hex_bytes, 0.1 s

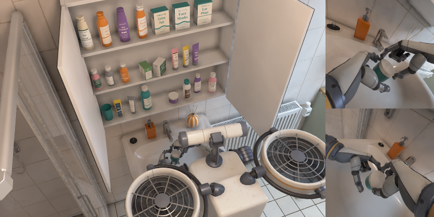R 4 1529 1068, -20 97 -10, -79 -10 60, 36, tips 15 13 124, 16 84 125, 6 45 63, -10 43 56, -22 42 51. L -14 1554 1058, 81 42 41, 45 0 -89, 89, tips 15 6 124, 23 -98 125, 6 -99 125, -10 -40 63, -22 -39 55. Camera 2531, -4 72 70, 100 6 0

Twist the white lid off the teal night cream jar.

8018028087F67FFA89C7B80080080080080080080080080080080080080080080080080080080080080019F8008008008008008007FB810801800800800805811805
